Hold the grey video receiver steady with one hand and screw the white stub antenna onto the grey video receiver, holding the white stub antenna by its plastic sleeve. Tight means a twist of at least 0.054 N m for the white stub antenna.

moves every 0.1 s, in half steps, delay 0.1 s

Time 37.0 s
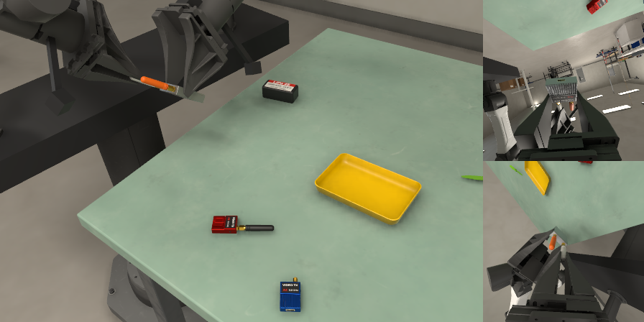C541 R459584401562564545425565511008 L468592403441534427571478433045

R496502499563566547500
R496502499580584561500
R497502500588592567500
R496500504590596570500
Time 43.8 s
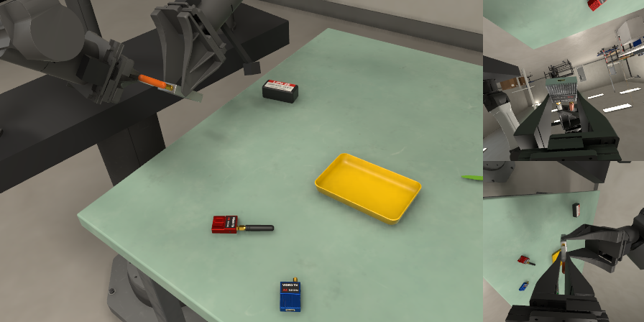C541 R458584401562566543559425530008 L468592403440533427570478432045

R506494505597596566500
R504492504596596564500
R503492503593596564500
R504492501587592562500
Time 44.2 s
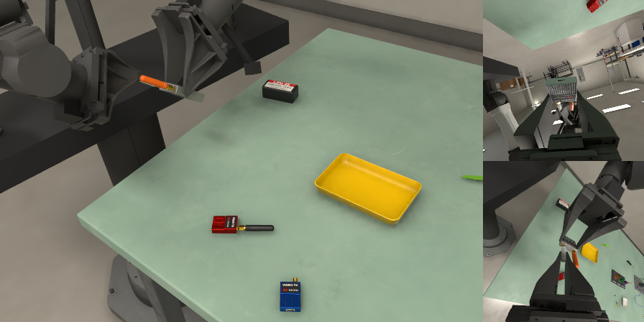C541 R458584401561565544579453461008 L468592403441534427571478433045

R504492501578582554500
R501494499558562540500
R501494499533536523500
hold
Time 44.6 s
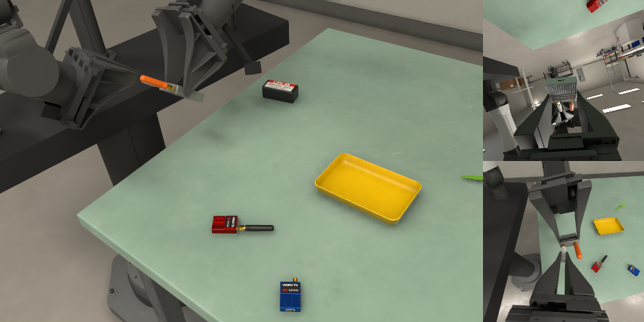C541 R459583401561565545558502419008 L468592403441534427571478433045

R500494500503506500500
hold
hold
R500494500500502497512
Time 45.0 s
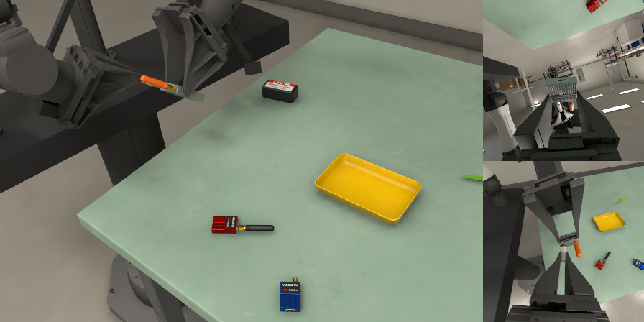C541 R459583401561565545555506417008 L468592403441534426571478433045

hold
hold
hold
R499494504485484486500
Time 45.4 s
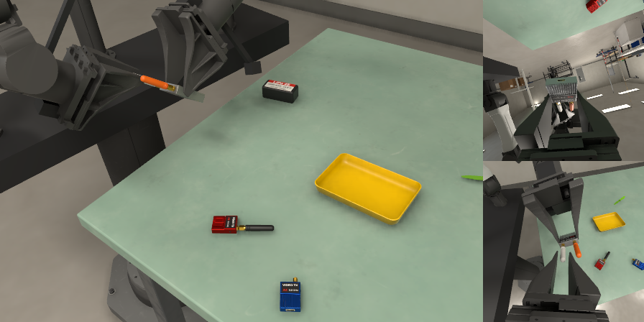C541 R459583401562565545554506416020 L468592403441534426571478433045

R497494506459456468500
R497494506434430450500
R501496501421418441500
R501500499418414438500
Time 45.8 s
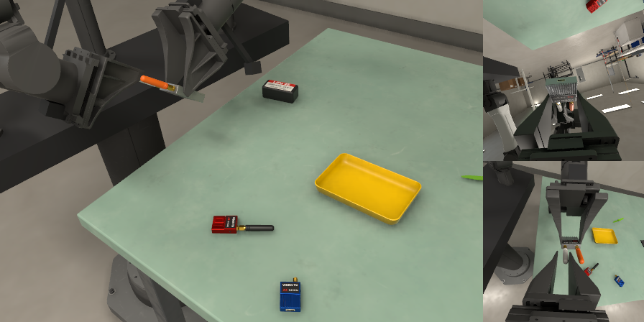C541 R458583402562565545573474436020 L468592403441534426571478433045

R499502499418412438500
R499502499417412440500
R500502500417410440500
R500504500417410440500
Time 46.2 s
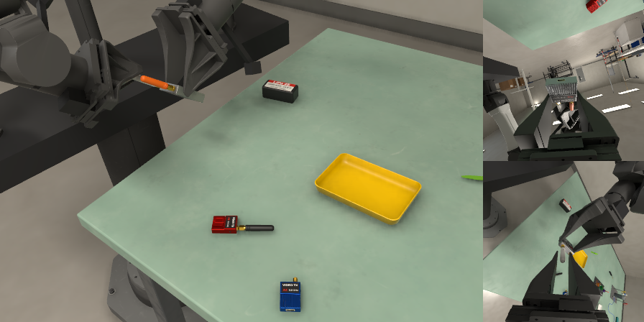C541 R458583402562564544568427510020 L468592403441534426571478433045

R500506497416412438500
R501508496416412438500
R501506496416414441500
R501500496414412440500
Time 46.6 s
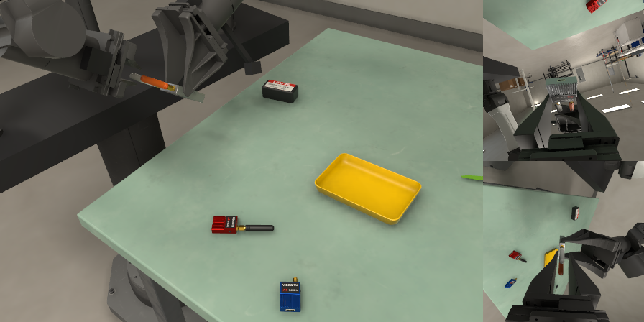C541 R457584402562564545526429565020 L468592403441534426571478433045

R501494496411412437500
R503488497413412435500
R503490497414412434500
R500496497414412437500
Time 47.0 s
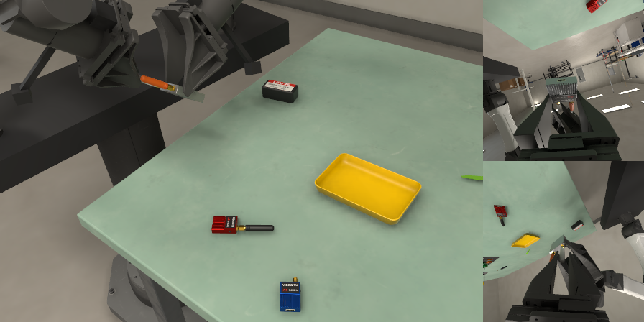C541 R458584401562564545457479588020 L468592403441534426571478433045

R500500497413412438500
R501500499413412438500
R503498500414412437500
R501496499423420442500
